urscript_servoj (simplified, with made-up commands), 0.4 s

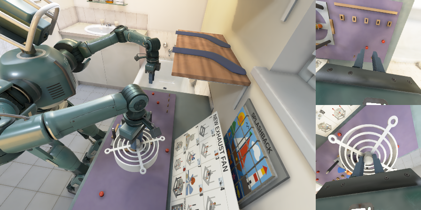R joints 116 36 -107 78 -69 93 59, 531 -222 203, 0 0 -100, -34 -94 0, 26. L joints 111 42 -100 88 -75 95 -141, 506 227 188, 1 1 -100, 11 99 1, 23. Torso joints 327. Base. Camera 622 -532 675, -6 75 -66, 99 15 7
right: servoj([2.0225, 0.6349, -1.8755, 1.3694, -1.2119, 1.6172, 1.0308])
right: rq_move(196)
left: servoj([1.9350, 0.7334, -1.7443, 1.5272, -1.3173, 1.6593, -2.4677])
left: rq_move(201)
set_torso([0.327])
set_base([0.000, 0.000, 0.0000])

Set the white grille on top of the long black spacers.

right: servoj([2.0636, 0.4825, -1.8189, 1.4466, -1.1352, 1.6201, 1.0916])
right: rq_move(255)
left: servoj([1.9350, 0.7346, -1.7444, 1.5288, -1.3176, 1.6587, -2.4674])
set_base([0.000, 0.000, -0.0001])
